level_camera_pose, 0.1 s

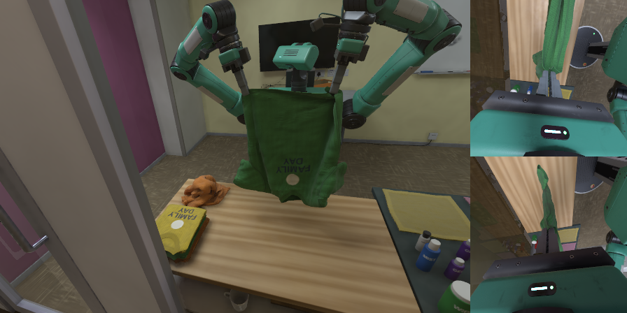R 21 149 692, 29 95 -8, 28 0 96, 2. L 264 145 623, -18 98 5, 32 1 95, 4. Base. Camera 1458, -3 48 88, 100 7 0
R505537423529595492528500596002 L566536406482598505532501595004 B500500500

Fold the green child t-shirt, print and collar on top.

R505537423530595492528499596000 L566536406483598505532501595000
